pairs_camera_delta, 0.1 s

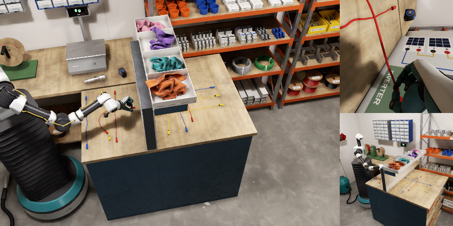R -248 -33 2211, 74 38 56, -17 -70 70, 2, tips 17 35 107, 18 58 108, 6 45 63, -10 43 56, -22 42 51. Base. Camera 1691, -3 -68 -73

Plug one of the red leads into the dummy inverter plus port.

position x=+4 y=+1 z=+0 rotation rx=+1.8 ry=-0.8 rz=+0.1 grip=-2 thumb thumb_x=+4 thumb_y=+25 thumb_z=-17 index index_x=+6 index_y=-23 index_z=-19 middle middle_x=+0 middle_y=+0 middle_z=+0 ring ring_x=+0 ring_y=+0 ring_z=+0 little little_x=+0 little_y=+0 little_z=+0 | base forward=+0 left=+0 turn_left=+0.0
